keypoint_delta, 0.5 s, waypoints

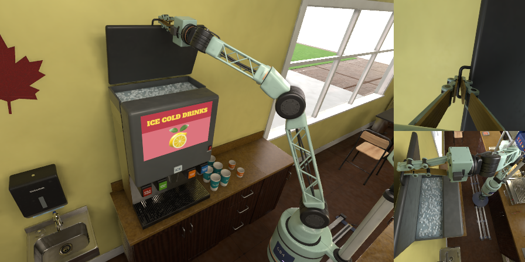R -170 145 1293, -61 -11 78, -7 99 9, 9. Base. Camera 2335, 4 54 84, 100 -7 0

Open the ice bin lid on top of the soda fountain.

R500499498501487498499509502 B499500500
